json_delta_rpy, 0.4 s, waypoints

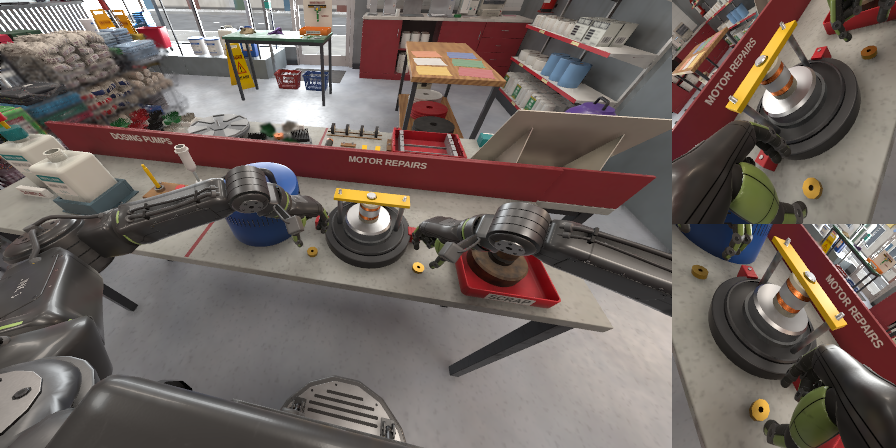R 446 -138 72, 0 0 -100, 81 58 0, 27, tips 15 18 124, 15 76 125, 6 43 75, -10 40 66, -21 39 60. L 445 147 83, 0 0 -100, -82 57 0, 54, tips 15 -12 125, 24 -82 126, 6 -81 126, -10 -40 66, -22 -39 59. Base. Camera 100 15 522, 66 13 -74, 19 -98 0

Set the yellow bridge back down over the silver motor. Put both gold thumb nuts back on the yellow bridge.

{"right": {"position": {"x": -0.2, "y": 0.9, "z": -3.8}, "rotation": {"roll": 0.1, "pitch": 0.0, "yaw": 0.0}, "grip": 0.27, "thumb": {"thumb_x": 0.1, "thumb_y": -0.1, "thumb_z": 0.0}, "index": {"index_x": 0.0, "index_y": 0.2, "index_z": -0.1}, "middle": {"middle_x": 0.4, "middle_y": 0.0, "middle_z": -0.1}, "ring": {"ring_x": 0.0, "ring_y": 0.0, "ring_z": 0.1}, "little": {"little_x": 0.4, "little_y": 0.0, "little_z": -0.7}}, "left": {"position": {"x": -1.3, "y": 1.6, "z": -9.2}, "rotation": {"roll": 0.0, "pitch": 0.0, "yaw": 0.1}, "thumb": {"thumb_x": 0.1, "thumb_y": 0.6, "thumb_z": -0.4}, "middle": {"middle_x": 0.0, "middle_y": -0.9, "middle_z": 0.0}, "ring": {"ring_x": 0.0, "ring_y": -0.1, "ring_z": 0.0}, "little": {"little_x": 0.3, "little_y": 0.2, "little_z": -0.4}}, "base": {"forward": 0.0, "left": -0.1, "turn_left": 0.0}}
